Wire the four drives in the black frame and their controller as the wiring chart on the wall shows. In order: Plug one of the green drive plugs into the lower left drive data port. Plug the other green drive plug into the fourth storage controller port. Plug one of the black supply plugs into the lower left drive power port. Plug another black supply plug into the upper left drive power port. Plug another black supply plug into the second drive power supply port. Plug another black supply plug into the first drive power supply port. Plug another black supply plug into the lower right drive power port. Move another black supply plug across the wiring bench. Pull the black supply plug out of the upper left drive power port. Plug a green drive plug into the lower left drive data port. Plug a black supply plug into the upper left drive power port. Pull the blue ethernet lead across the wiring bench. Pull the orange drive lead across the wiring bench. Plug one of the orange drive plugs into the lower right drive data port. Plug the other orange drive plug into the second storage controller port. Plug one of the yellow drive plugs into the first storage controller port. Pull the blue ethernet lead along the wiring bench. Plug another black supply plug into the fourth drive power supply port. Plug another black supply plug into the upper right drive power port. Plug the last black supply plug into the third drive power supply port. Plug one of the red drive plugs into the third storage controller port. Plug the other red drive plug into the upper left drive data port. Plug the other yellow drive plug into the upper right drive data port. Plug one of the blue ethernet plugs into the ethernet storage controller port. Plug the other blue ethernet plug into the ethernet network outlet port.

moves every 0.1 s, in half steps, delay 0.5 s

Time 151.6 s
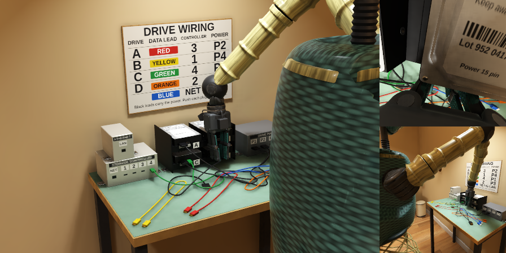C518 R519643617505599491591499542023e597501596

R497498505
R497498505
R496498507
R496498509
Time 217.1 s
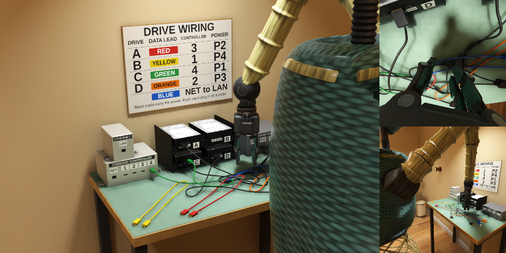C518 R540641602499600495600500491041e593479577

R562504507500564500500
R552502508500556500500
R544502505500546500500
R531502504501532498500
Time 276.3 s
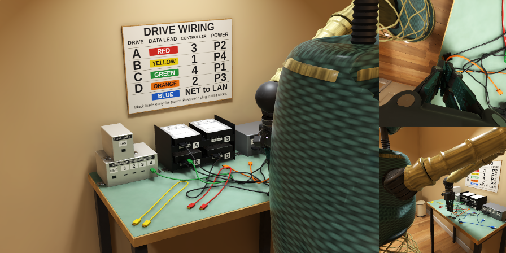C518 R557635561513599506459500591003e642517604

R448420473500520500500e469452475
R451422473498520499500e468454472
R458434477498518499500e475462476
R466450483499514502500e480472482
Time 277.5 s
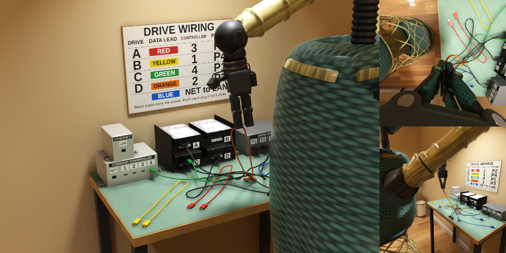C518 R530593549514599502491500600003e625491591

hold
hold
R489490495
R477480487
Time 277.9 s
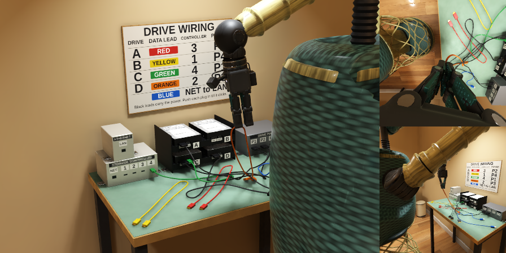C518 R530593549514599501491500600003e625491591

R464470481
R458466477500502500500
R461470479e468486491
R469476485499500502500
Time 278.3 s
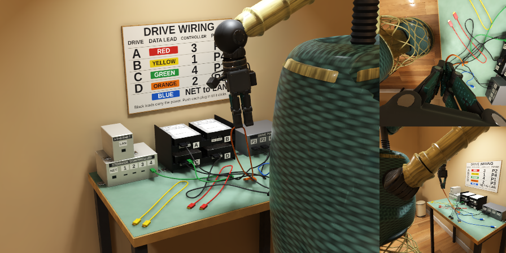C518 R530593549514599501491500600003e625491591

R478482490
R486486493
R492492495
hold
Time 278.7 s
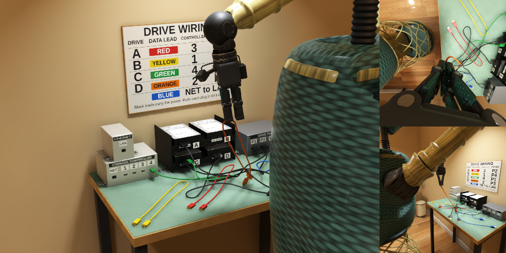C518 R522586545514599502491500600003e618487588

hold
hold
hold
R491494496
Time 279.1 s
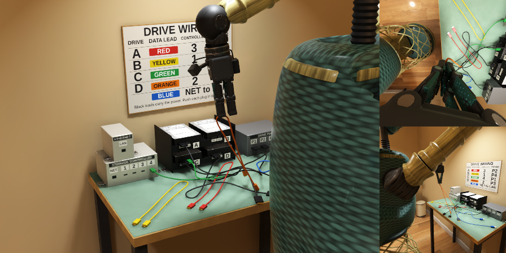C518 R518583543514599501491500600003e614485586

R482488495
R473482494
R468478494
R471480493
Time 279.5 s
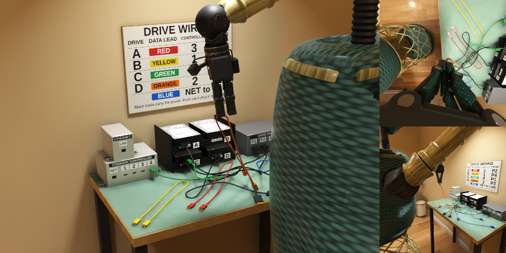C518 R518583543514599501491500600003e614485586

R476484494e481498497
R481488497e486502500
R488492497
hold
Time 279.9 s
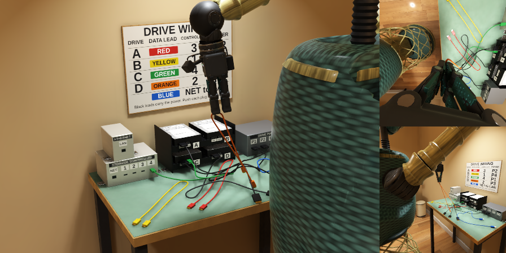C518 R514580542514599501491500600003e611484585

R498496499
hold
hold
hold
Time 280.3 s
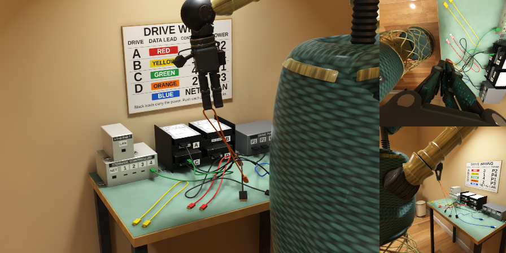C518 R509577541514599501491500600003e607483584

hold
R495496497
R487492494
R481488492
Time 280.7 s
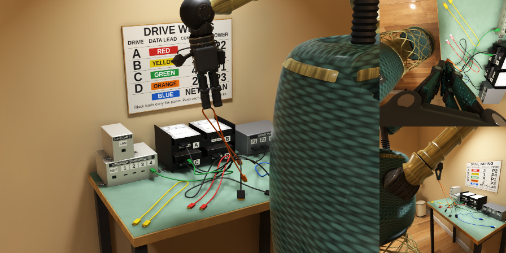C518 R509576541514599501491500600003e606483584

R478488493
R480488494
R482490495
R489492495
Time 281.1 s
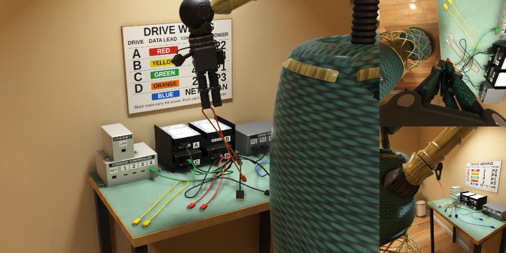C518 R508576541514599501491500600003e606483583

R493496496
R495496497
hold
hold
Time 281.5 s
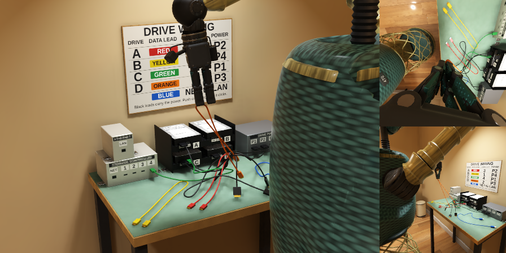C518 R504573540514599501491500600003e602481582

R500500500
hold
hold
hold
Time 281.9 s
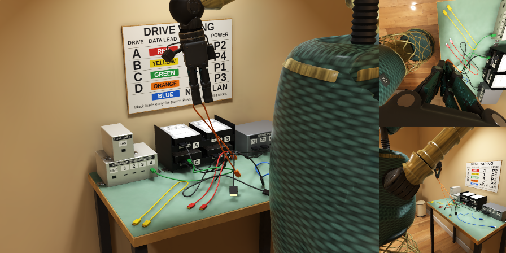C518 R502573539514599501491500600003e601481581

hold
hold
hold
hold
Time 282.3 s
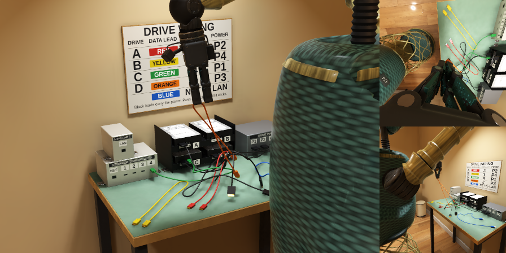C518 R502573539514599501491500600003e601481581

hold
hold
hold
R506488509e512506508
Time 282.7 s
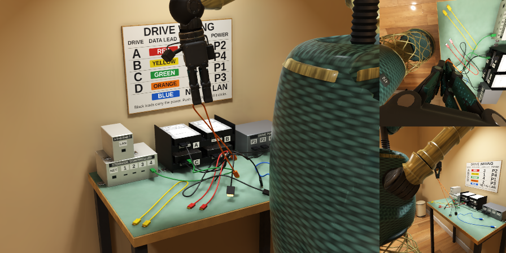C518 R502573539514599501491500600003e601481581

R516478520
R527468532
R533462538
R535460542e557504508
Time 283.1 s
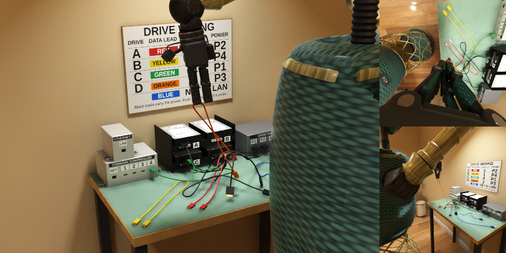C518 R502573539514599501491500600003e601481581

R535462545e555506507
R537464546e553506506
R537466546e554508504
R539468547e553508503
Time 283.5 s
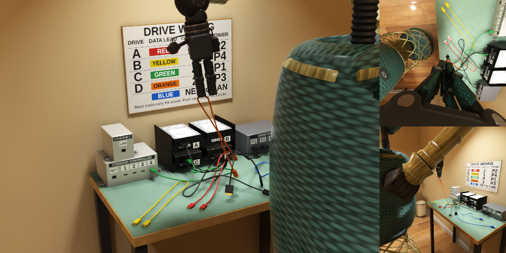C518 R506568544513599501491500600003e607481582

R540472545e550510504
R533476538e541508503
R525482531e532508502
R518488524
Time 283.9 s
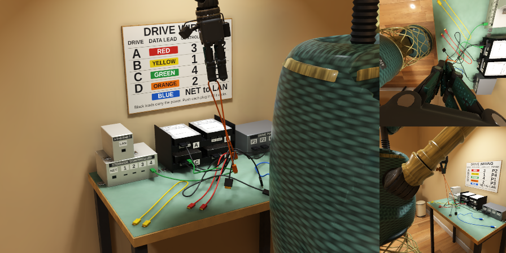C518 R514560554513599501491500600003e620482584

R513492516
R506494509
hold
hold
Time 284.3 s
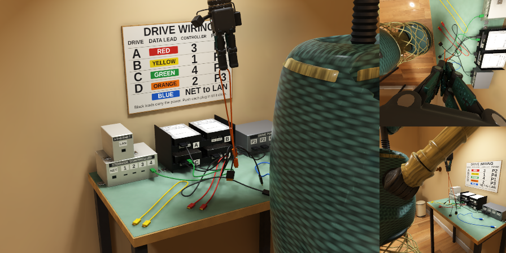C518 R522554563513599501491501600003e631485585

hold
hold
hold
hold
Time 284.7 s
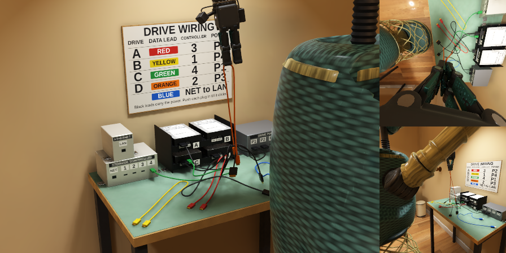C518 R525553567514599501491500600003e635486585

hold
hold
hold
hold
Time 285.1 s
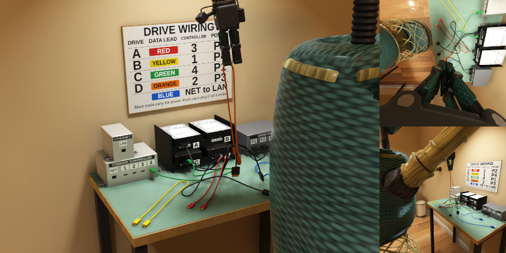C518 R525553566514599501491500600003e635485585

hold
hold
hold
hold
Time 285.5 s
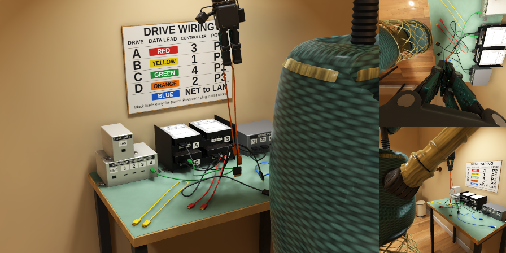C518 R525553566514599501491500600003e635485585

hold
hold
hold
R503498499500514500500
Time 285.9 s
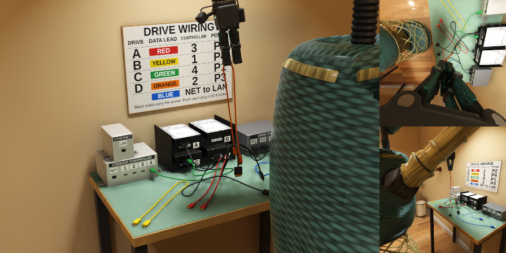C518 R525553566514599501491500600003e635485585

R508496503500532500500
R512496503500548500500e516488487
R514496504500558500500e518486483
R513496506500564500500e520482480
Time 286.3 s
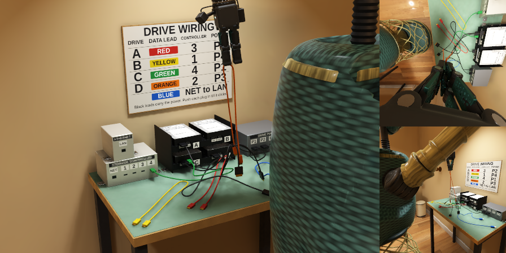C518 R525553566514599501491500600003e635485585

R510494507500564500500e520482477
R510492507501564498500e520482477
R510494507501564498500
R509494508500564500500
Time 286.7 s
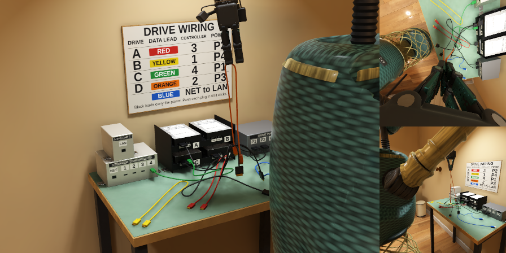C518 R527552567513599497518500598003e637484583

R508494510500562500500e522482474
R508494510500564500500e521484475
R505494510500564500500e520482473
R505494508502552501500e515482474
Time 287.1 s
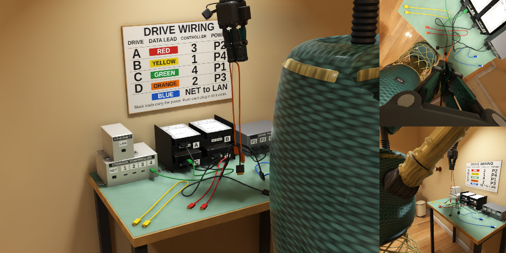C518 R529551569511599491562500578003e641480579

R503494507502540501500e511484479
R501496506500530500500
R499498504500522500500
R501498503501512498500
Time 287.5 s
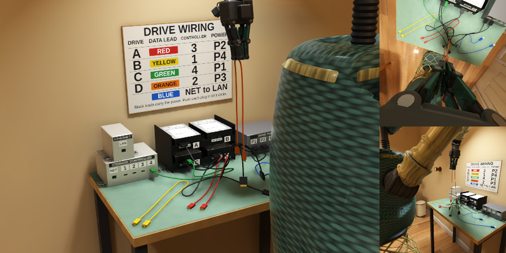C518 R531550571506599487592500540003e646476573

hold
R499498497500500500500
hold
R500500500
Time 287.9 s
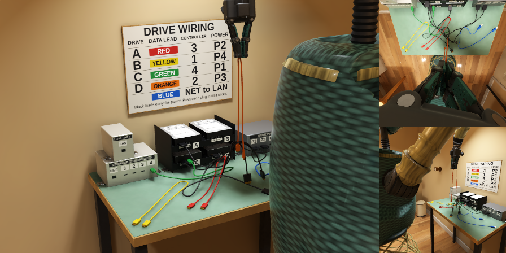C518 R532550573501599486599500512003e648472568

hold
hold
hold
hold
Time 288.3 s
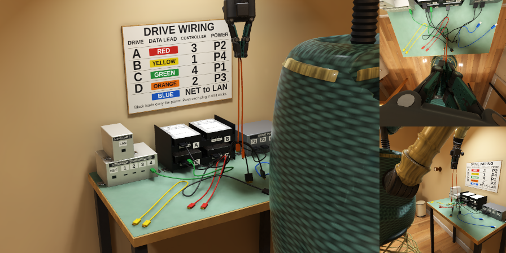C518 R532549573501599486600500509003e648471567

hold
R496508499500514500500
R493518500500528500500e495492492
R490528501500542500500e493488486
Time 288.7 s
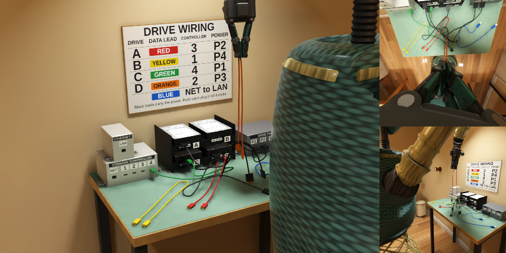C518 R532549573501599486600500509003e648471567

R487532501502552501500e490482479
R487532501502556501500e487476472
R487530498500556500500e482474469
R488528500500558500500e481472466
R489526502502558501500e479470462
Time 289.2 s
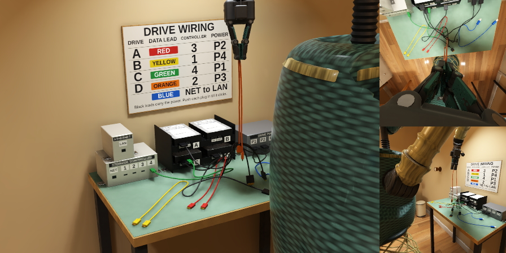C518 R531552573500599486600500499003e648471566

R489520502502556501500e479470460
R491514503500556500500
R491506503500558500500
R491498503502558501500e473464442
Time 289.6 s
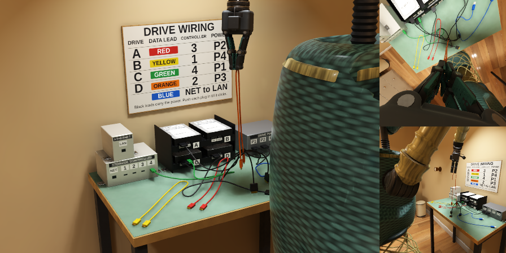C518 R528559573495599487591500459003e644466561

R491480499502554501500e477466440
R492462497500550500500e481466435
R493448493500538500500e489474440
R492444490501524498500e501484455
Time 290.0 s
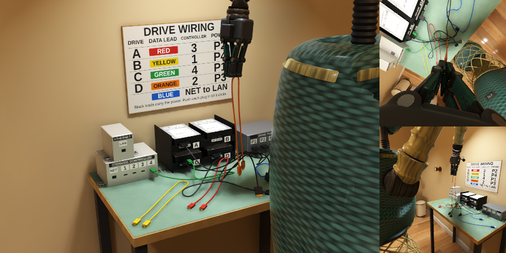C518 R526563574490599490566500424003e639459552

R494452491501512498500e511496483
R495462492500506500500e518504502
R498472496e516504508
R498478496e510504507
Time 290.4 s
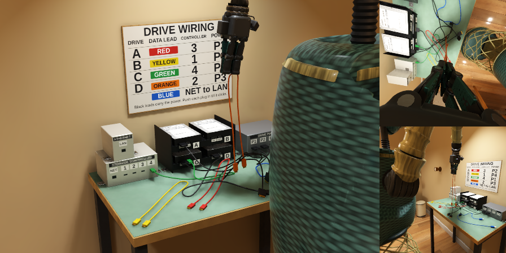C518 R524560574486599496530500405003e634452539

hold
R498498499
hold
hold
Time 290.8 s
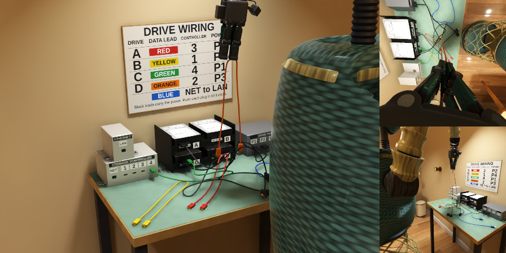C518 R523549572486599498517500402003e636450534

hold
hold
hold
hold
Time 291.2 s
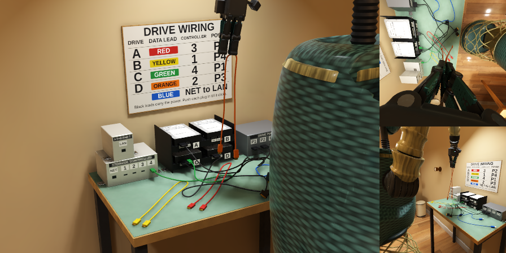C518 R523546572486599498517500402003e637450535

hold
hold
hold
hold
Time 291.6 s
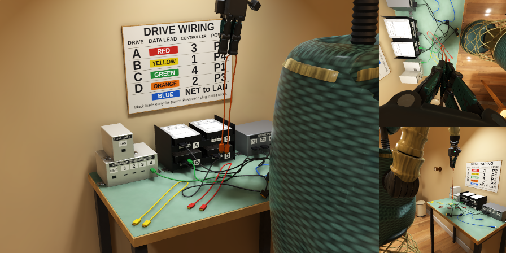C518 R523546572486599498517500402003e637450535

hold
hold
hold
hold
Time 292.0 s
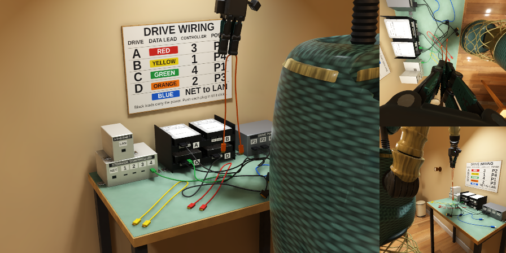C518 R523546572486599498517500402003e637450535

hold
hold
hold
hold
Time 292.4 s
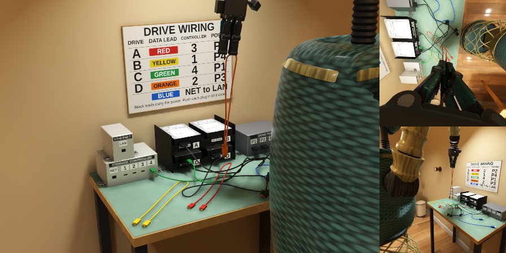C518 R523546572486599498517500402003e637450535

hold
hold
hold
hold
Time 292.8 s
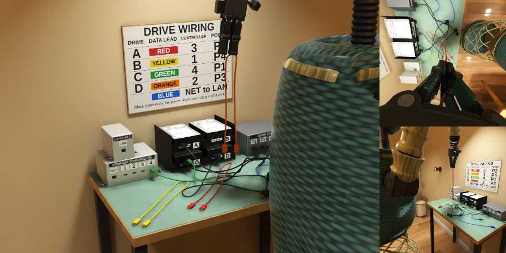C518 R523546572486599498517500402003e637450535

hold
hold
hold
hold
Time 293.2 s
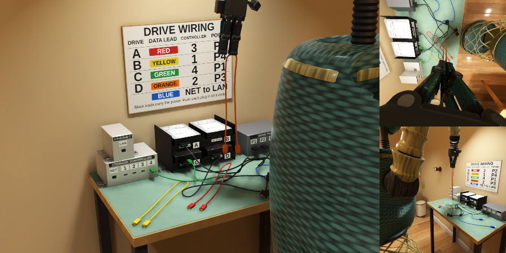C518 R523546572486599498517500402003e637450535

hold
hold
hold
hold
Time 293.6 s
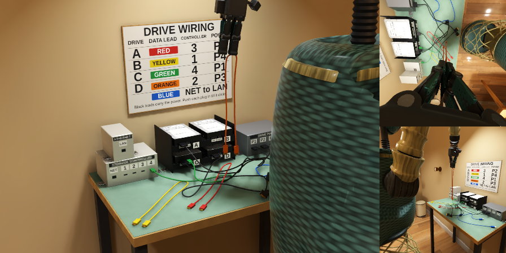C518 R523546572486599498517500402003e637450535

hold
hold
hold
R485498497500496500500
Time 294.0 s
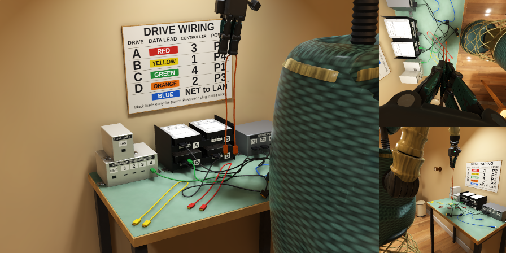C518 R523546572486599498517500402003e637450535

R467498493500492500500
R447500489500488500500
R432498487500486500500e446504524
R416498483500482500500e432508532
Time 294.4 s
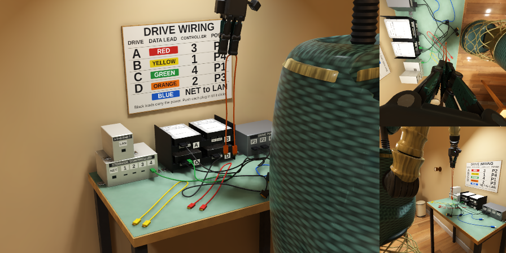C518 R523546572486599498517500402003e637450535

R406500484499478502500
R397502483499478502500
R396502484499478502500e412516529
R397502485499476502500e413522531
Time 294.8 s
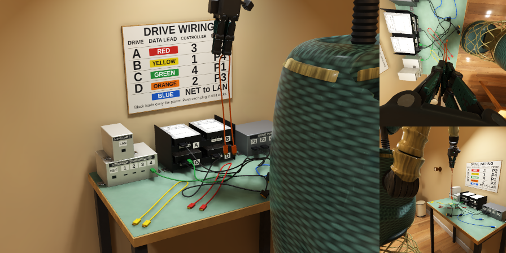C518 R516546571487599497523500403003e632450536

R399504489499478502500e412524529
R397504493501478503500e411528526
R398508495501478503500e410532525
R398512503501478503500e407538525
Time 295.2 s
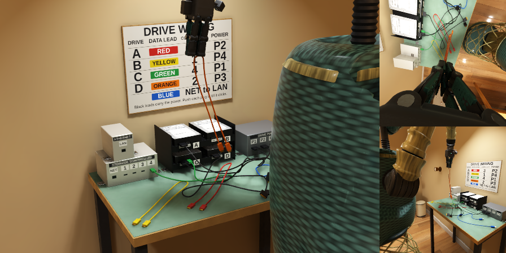C518 R497546567488599495537500407003e614452542

R399518508499480502500e407544525
R405530514499480502500e410548525
R412542514502482501500e414552525
R429552513502486501500
